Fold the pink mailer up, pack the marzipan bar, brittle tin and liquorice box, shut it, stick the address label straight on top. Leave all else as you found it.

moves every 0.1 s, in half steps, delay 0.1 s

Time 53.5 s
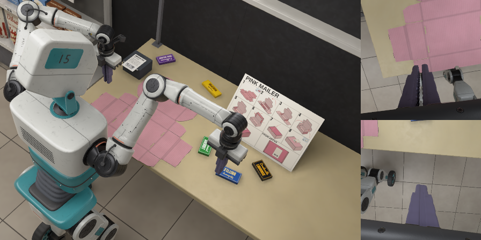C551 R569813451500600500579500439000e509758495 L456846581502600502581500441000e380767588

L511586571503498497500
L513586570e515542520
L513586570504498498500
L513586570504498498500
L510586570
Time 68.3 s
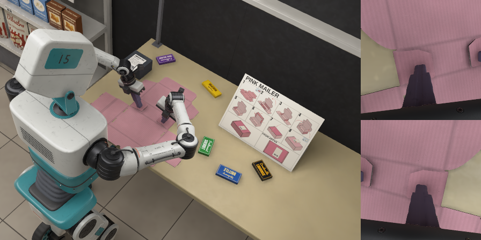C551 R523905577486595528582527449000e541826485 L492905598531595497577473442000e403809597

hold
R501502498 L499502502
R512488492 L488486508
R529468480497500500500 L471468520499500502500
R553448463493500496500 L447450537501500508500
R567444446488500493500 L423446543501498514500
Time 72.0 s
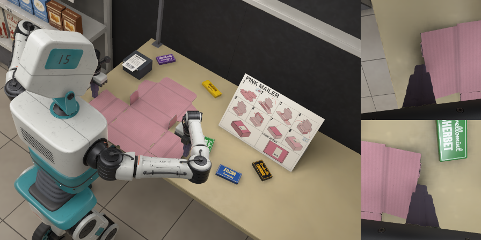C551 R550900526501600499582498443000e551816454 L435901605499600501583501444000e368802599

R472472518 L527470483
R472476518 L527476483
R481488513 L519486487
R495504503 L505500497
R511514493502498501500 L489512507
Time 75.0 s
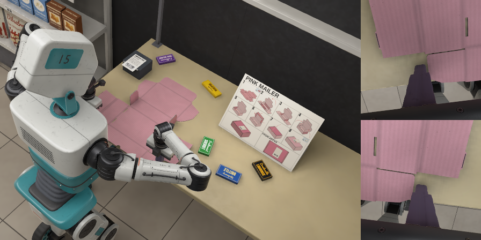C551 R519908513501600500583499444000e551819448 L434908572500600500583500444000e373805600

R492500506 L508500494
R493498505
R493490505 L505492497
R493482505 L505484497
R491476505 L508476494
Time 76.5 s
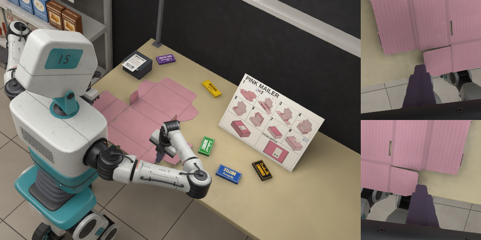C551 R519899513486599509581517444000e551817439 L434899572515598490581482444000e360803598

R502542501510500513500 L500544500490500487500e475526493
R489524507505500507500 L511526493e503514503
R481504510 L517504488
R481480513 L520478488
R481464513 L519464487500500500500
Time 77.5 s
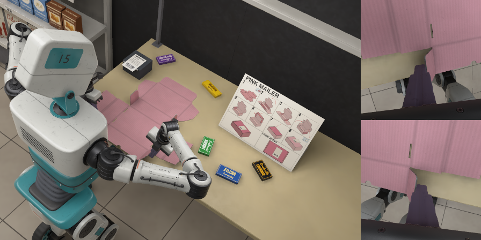C551 R509896520478596515580527446000e551818439 L444896565522596485579473445000e361805598

R451500535 L549500465
R453510532 L547510468
R457520530 L544520472
R464530525 L536530475
R471536520 L529536480
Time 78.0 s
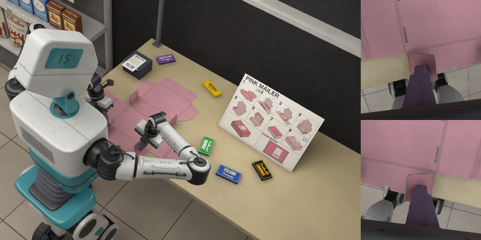C551 R498897528478596515580527446000e551820454 L455897557522596485579473445000e379805600

R475534515 L524534483
R480528512 L519528487
R488518508 L512518492
R497510503 L505510497
R499506502
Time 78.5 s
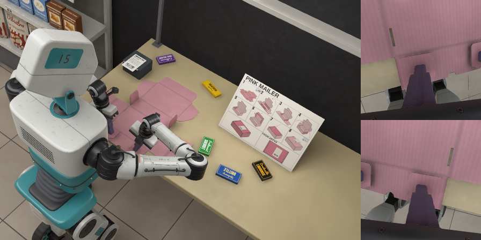C551 R492905532478596515580527446000e549824462 L461905553522596485579473445000e388810600

hold
hold
R503502500 L500502500
R513482490502502501500 L489484507
R529458480499510502500 L480460518497500497500e460470501
R538428466489538501500e512456453 L492430522495500493500
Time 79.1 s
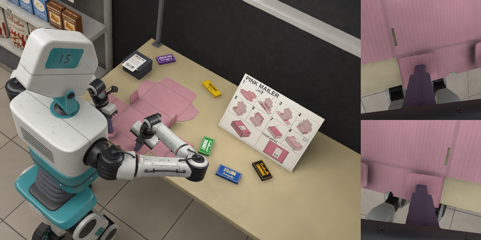C551 R493904531478596516579527445000e550824460 L460904553522596484579473445000e387809600

R540414455479568501500e510446456 L519416521493500489500
R525430451475584502500 L565440515492500488500
R505460447471590504500 L607478508490500487500
R486488447468592507500 L628502502490500487500
R477506450471590507500 L628512502492500488500
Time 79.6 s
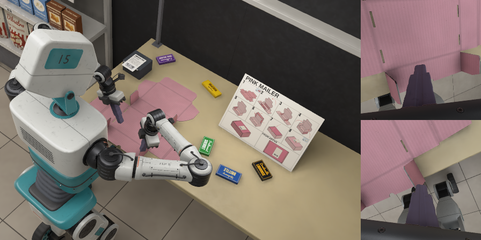C551 R500887519483598510531515406000e552814450 L472889558532592478576462448000e385804600

R472522462472590506500 L618526498493500486500
R475534477473588504500e499510520 L599538499495500488500
R481540495477572502500 L561550501
R490538510486550501500 L522554502
R494524508493526499500 L502536501
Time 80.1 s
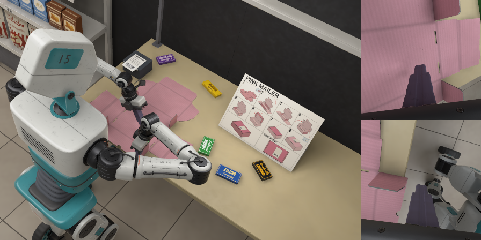C551 R494893511482598499454491412000e551817453 L500897557539588472572452450000e404815596

hold
L500502500
R500500500502500501500
R502500501
hold
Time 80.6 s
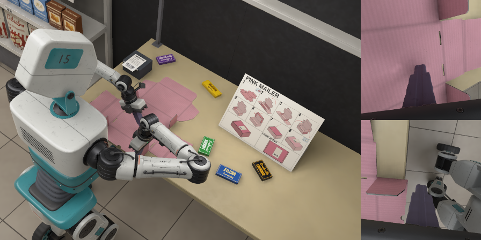C551 R493896512482598498444488418000e551818455 L500902558540588473572452450000e405818596

L500502500
R505500507 L502514501
R510500513500498500500 L503526503500498500500
R510500516 L502530501e505510497
R510500513 L499526502e505510497
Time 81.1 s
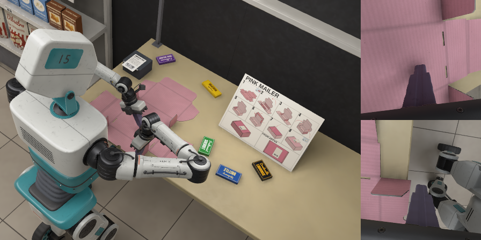C551 R494896513482598498444488418000e551818455 L500904558540588473572452451000e405819595

R508500512 L497522500e498510499
R508500512 L496526502e505512497
R510500513 L496526502
R510498513 L496526502
R513492516503500497500
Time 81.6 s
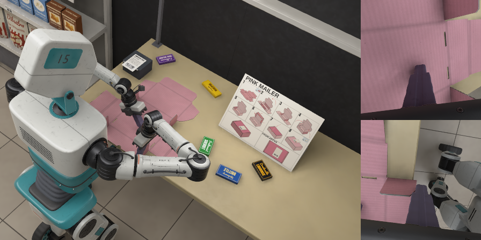C551 R496895517482598497445487418000e551818457 L501906558541587473572450451000e406820595

R516486521505500497500
R520484526505502497500
R523482532507502495500
R525482536509500495500
R525484539509500495500
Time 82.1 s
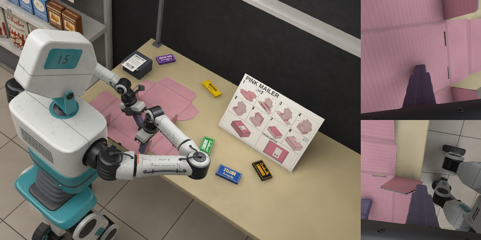C551 R499891521484599500444491417000e551816458 L501906558542587473572450451000e405820595

R527490540509502495500
R528494541509502495500
R528500538507500495500
R528506538505500497500
R528510536
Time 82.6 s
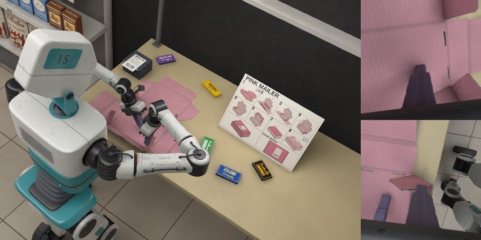C551 R505887530487599506444498417000e551814460 L501906558542587473572450451000e405820595

R526516534
R524522530501500498500
R522526526
R518530520
R513532513
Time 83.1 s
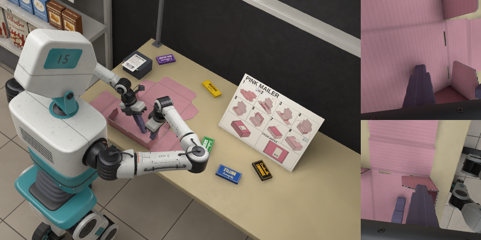C551 R510888538488599509444501417000e550815464 L501906558542587473572450451000e405820595

R509530505
R506528499
R504526495
R500522490
R492506478
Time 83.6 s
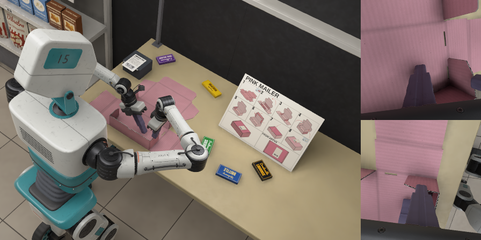C551 R512890542489599510444502417000e549816466 L501906558542587473571450451000e405820595

R484490466
R475488458e505484481
R472490456497500500500 L494520498
R468494453496500502500 L495498496
R473494457495498503500 L494468498
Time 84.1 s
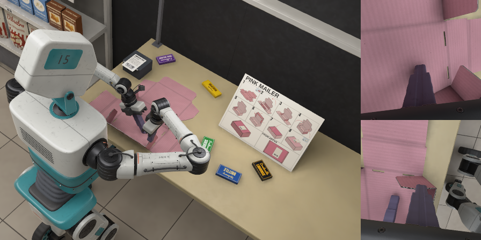C551 R507887532489599508444501417000e551814462 L501906558542587473572451451000e405820595

R491480482502486504500 L497432503500498503500
R513466513510474503500 L496410520500492503500
R518462538516456503500 L483424559500478510500
R515466554522440502500 L469444601500464516500e470448509
R502480567527430499500 L464456623500456518500
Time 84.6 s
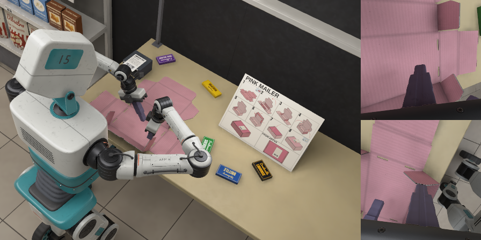C551 R507880532485598512461505408000e551812458 L499890564539589477578454457000e401810597

R491494570529426496500 L464462629501450521500
R486502571531424494500e495506532 L476474630498436519500
R483506571532424493500e492512535 L490488629494422516500
R469520573532430493500e489524542 L502502623492412516500
R453536573531436494500 L511514613491408514500
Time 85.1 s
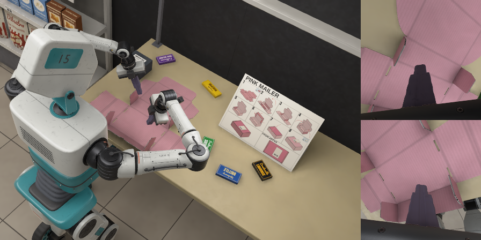C551 R504878553475593525535533412000e550814466 L491881602530595496594471516000e397801598

R443548572528444494500 L510534591490410510500
R437556567525452495500 L505550569491416508500
R438562560521460497500 L501560534493436505500
R448564551518466497500 L497562503496456502500
R467560530513480497500 L498540493498478499500
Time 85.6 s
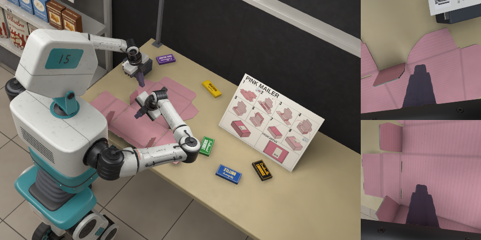C551 R490891570465589531569546444000e543825481 L493890621521598505563482575000e409806594

R488552511506492499500 L500514497
R499530502
R501512498
L501502498500500500500
hold
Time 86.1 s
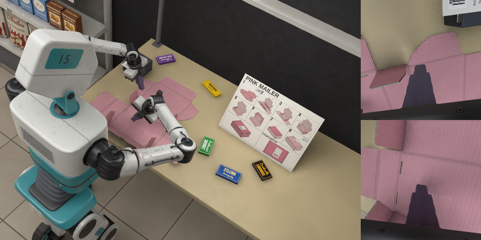C551 R486902574463587532574548454000e540832484 L493895620521597506555483581000e409808594

R500502500 L498500499
R500514500 L494500495
R500526500500498500500 L490500490500498500500
R501530498 L490502487
R501528498 L490500487
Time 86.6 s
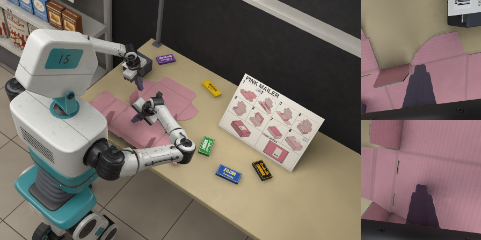C551 R486905574463587532575548454000e539833484 L491896618521597507555483582000e408807595

R501524498 L490500490
R504528498 L492502491
R504528498498500499500 L494502492
L495500491500500500500
L490496487500500500500
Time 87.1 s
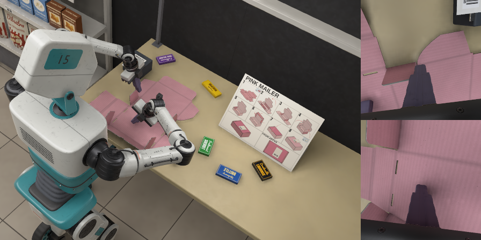C551 R486906574462586533574550455000e539834484 L489895615522597507554482582000e405805596

L487490481501500498500
L483488476503500500500e479474503
L482486472503500500500e480470502
L478488467503500500500e477472502
L477490465501500498500e475474502
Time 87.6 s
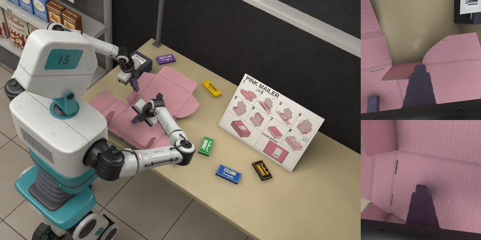C551 R486906574462586533574550455000e539835484 L486890611525596512553476581000e400799597

L476494463501502498500
L476498463503502500500
L475502461504500498500
L475508464505500497500
L475514464507500498500
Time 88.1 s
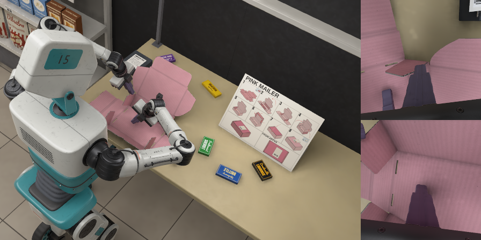C551 R486906574462586533574550455000e539834484 L481886603529594518552469579000e393792597

L475518467507500498500
L477522468505500497500
L479526472505500497500
L482530478507500498500
L484530484504500498500e499522504
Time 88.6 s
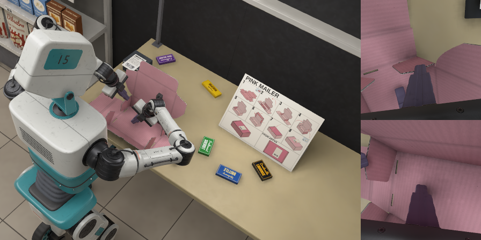C551 R486906574462586533574550455000e539835484 L475888594535590526550458576000e390791597

L489526491503500500500e494528508
L493522499e495526506
L497518503e496518505
R505524497 L497518503e504510501
R510506488497500495500
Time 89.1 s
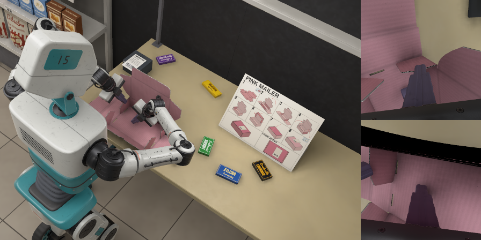C551 R486906574462586533574550455000e539835484 L473890591537588529549455575000e388795598

R520484475 L497520503
R533452460495502493500
R539420459495508493514
R548418454486528491500
R560424449478552495500
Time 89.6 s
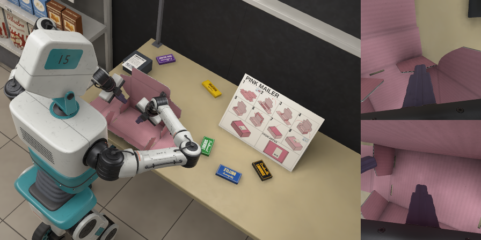C551 R492896567467589532575545452000e544828477 L473890591537589529549455575000e388795598

R570432446473568496500e521438465
R570442446471578497500e514440473
R554456446473584498500
R537472445477586499500
R519486448486588499500
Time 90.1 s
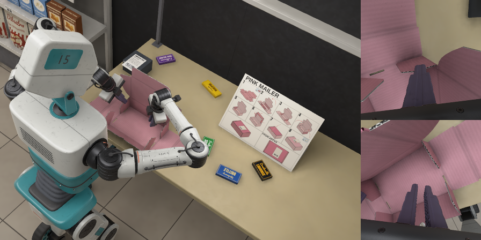C551 R508879552489596525531527409014e549813468 L473890591537588529549455575000e388795598

R508498449490588497500
R502502453493584496500
R501504457493576496500
R501514470494552498500
R499524486497526500500
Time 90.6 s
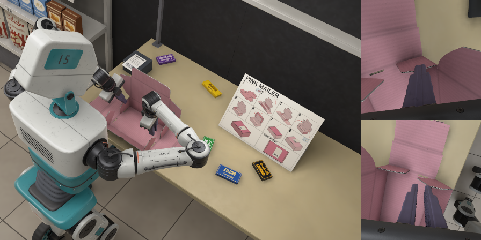C551 R510878537509598516452518414014e550810466 L473890591537588529549455575000e388795598

R499520494499510502500
hold
hold
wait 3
R502502504
R503502505
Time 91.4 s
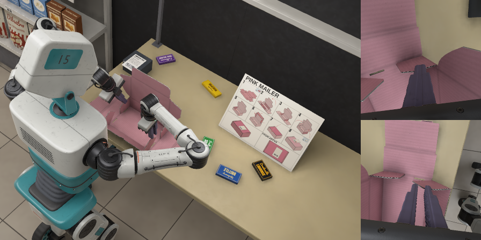C551 R510881536510598515446518418014e550812467 L473890591537589529549455575000e388795598

R502502504
hold
hold
R500512503
R500520503
R502522504
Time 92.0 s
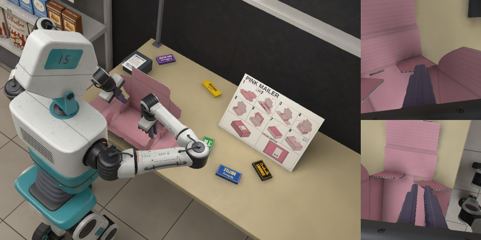C551 R510881536510598515446518418014e550812467 L473890591537588529549455575000e388795598

R505518507
R510516513
R512518517
R515520520
R515522520
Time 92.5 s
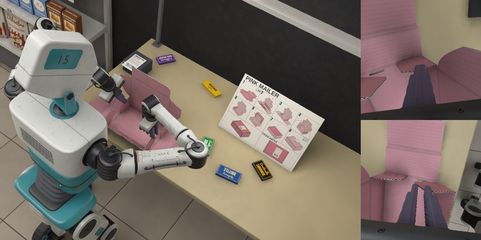C551 R512884539510598516446518418013e549814468 L473890591537588529549455575000e388795598

R515522520e497502510
R513522519
R513522519
R513524519
R512526517
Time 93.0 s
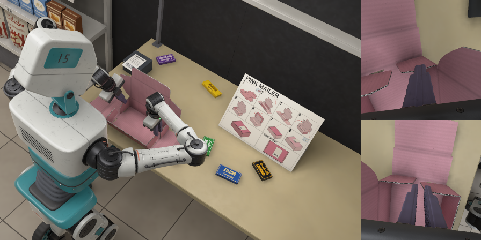C551 R516887545510598515446518418013e548814471 L473890591537588529549455575000e389795599

R512526517
R511526515
R510526513
R507526511
R505526507 L497514503
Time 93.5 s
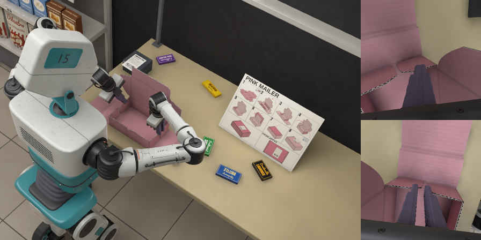C551 R519892550510598515446518418013e547816474 L473890591537588529549455575000e389795599

L496494502499504504500
L490468500498510509500
L476450498501528514500
L457450499503550518500
L436470502505568522500
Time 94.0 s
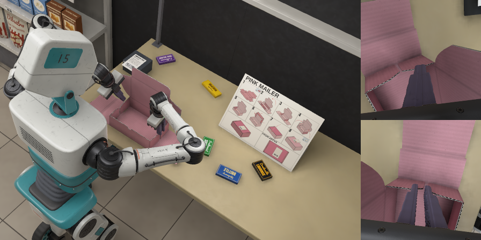C551 R519892551510598515446518418014e547817474 L470884590534590525559458569000e385789598

L421490508507580526500
L421506518508584525500
L425518529508584519500e420534494
L429532540506582515500e417568497
L432540548504580511500e427572494
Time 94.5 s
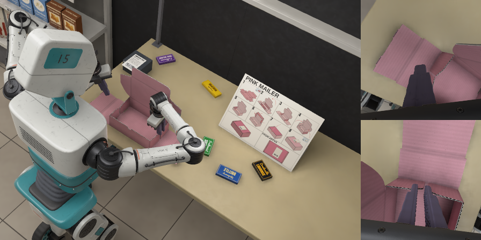C551 R519892551510598515446518418014e547817474 L453880593529595511594470515000e362789596

L434550552504576508500e442558491
L438562547503570505500
L452568536502550501500
L474566522498524499500
L491550511
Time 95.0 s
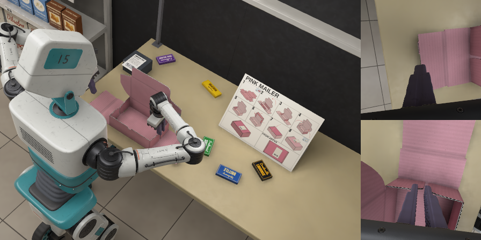C551 R519892551510598515446518418014e547817474 L434893605524597495583477450000e348804594

L499524504
L502506501501500498500
hold
hold
L504522501
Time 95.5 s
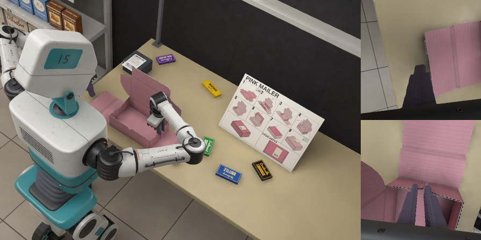C551 R519892551510598515446518418014e547817474 L432901606525596493580475445000e348806594

L507538501
L513530497
L519506492
L520482491
L519466490502500501540
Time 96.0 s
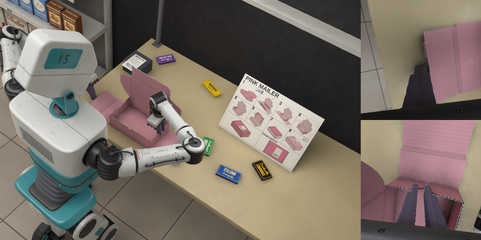C551 R519892551510598515446518418014e547817474 L434906605525596493580475445000e351808596

L527460486500500500540
L534462481498502499540e519480505
L535462480498502499540
L532464480500502500540
L525468485500500503540
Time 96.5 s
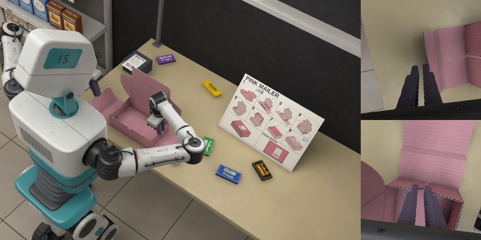C551 R519892551510598515446518418014e547817475 L439897602525597494580476445009e354803596

L522472489500500503522
L522480489
L524484486
L535484480500500503500
L546482473
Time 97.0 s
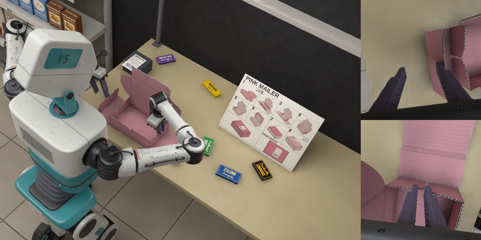C551 R519892551510598515446518418014e547817474 L446888598524597495580478444062e359800597

L551484469e552480506
L552490468
L555502468
L555514468498500496500
L550522471495500493500
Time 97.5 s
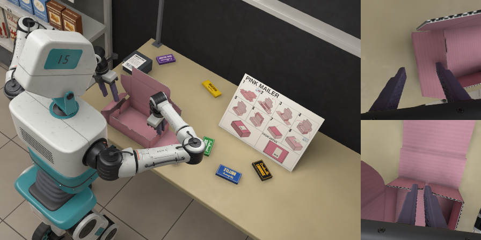C551 R519892551510598515446518418014e547817474 L459885589522597495580479444062e373796599

R504522501498500499507 L543526476492502491472
L532522480
R504520501499500502500 L521516487
R504518501497500503500 L513510490500500500500
R503516500493500505500 L508508496
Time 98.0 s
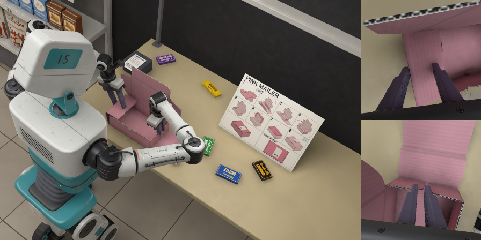C551 R519892551510598515446518418014e547817475 L469889582527596492579473445037e381800600

R503514500491500505500 L504510498500500503500
R501516498491500505500 L503514500504500508500
R501514498491500505500 L503522500509498515500
R501512498491500505500 L502532501513498521500e564488491
L500540503515498523500e573492487
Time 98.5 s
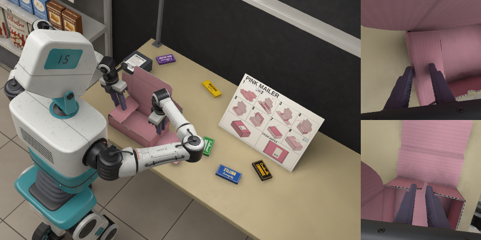C551 R519891551506599509446511417020e546817477 L470891581523597495580479445034e386799599

L500546503515498523500
L497550503510498519500
L497548503508500512500
L496532505
L495516506500500503476
